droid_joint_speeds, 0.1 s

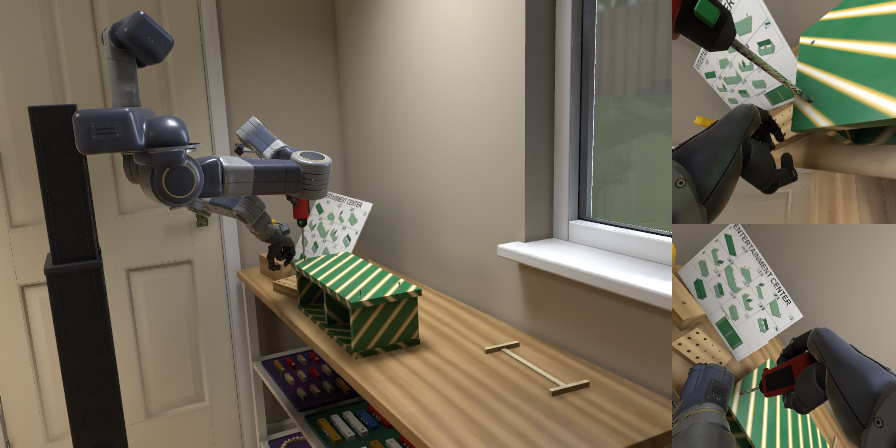R joints -10 86 -73 86 43 -91 61, 459 167 1076, 13 -3 -99, 89 43 11, 33, tips -6 22 121, 22 65 124, 6 75 126, -12 80 122, -27 68 109. L joints 49 62 -108 116 18 -105 96, 414 214 874, -4 18 -98, -86 -50 -6, 8, tips 18 -30 107, 18 -64 108, 6 -43 74, -10 -40 66, -22 -39 59. Torso joints 589. Base. Camera -62 -1394 1330, 37 91 -20, 92 -39 -6

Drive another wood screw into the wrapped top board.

[0.00, 0.00, 0.00, 0.00, 0.00, 0.00, 0.00, 0.81, 0.010, 0.012, -0.001, 0.000, 0.000, 0.000, 0.000, 0.000, 0.000, 0.000, 0.000, 0.000, 0.000, 0.000, 0.000, 0.00, 0.00, 0.00, 0.00, 0.00, 0.00, 0.00, 0.91, 0.000, 0.000, 0.000, 0.000, 0.000, 0.000, 0.000, 0.000, 0.000, 0.000, 0.000, 0.000, 0.000, 0.000, 0.000, 0.000, 0.000, 0.000, 0.00]
